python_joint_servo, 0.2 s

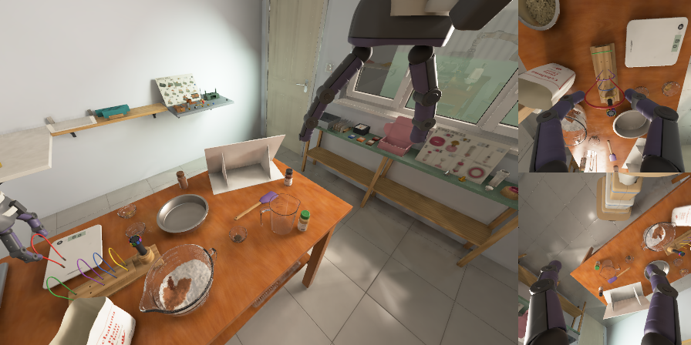R joints 166 -8 -142 75 -65 87 64, 334 -124 614, 0 0 -100, 0 100 0, 126, tips 0 -74 146, 0 74 147. L joints 119 67 -126 77 -83 13 -48, 353 565 288, 1 -2 -100, 82 57 0, 60, tips 0 38 146, 0 -38 147. Torso joints 743. Base. Head 1 38. Camera 100 6 726, 79 2 -62, 3 -100 0
right.servo_j([2.892, -0.144, -2.472, 1.306, -1.138, 1.523, 1.115])
right.gripper.move(0.126)
right.move_thumb(0.000, -0.074, 0.146)
right.move_index(0.000, 0.074, 0.147)
left.servo_j([2.080, 1.176, -2.195, 1.336, -1.454, 0.230, -0.844])
left.gripper.move(0.060)
left.move_thumb(0.000, 0.038, 0.146)
left.move_index(0.000, -0.038, 0.147)
torso.move(0.743)
base.move(0.000, 0.000, 0.000)
head.move(0.025, 0.661)

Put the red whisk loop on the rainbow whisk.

right.servo_j([2.890, -0.142, -2.467, 1.308, -1.141, 1.519, 1.116])
left.servo_j([2.078, 1.062, -2.250, 1.319, -1.408, 0.301, -1.062])
left.gripper.move(0.045)
left.move_thumb(0.000, 0.036, 0.146)
left.move_index(0.000, -0.035, 0.146)
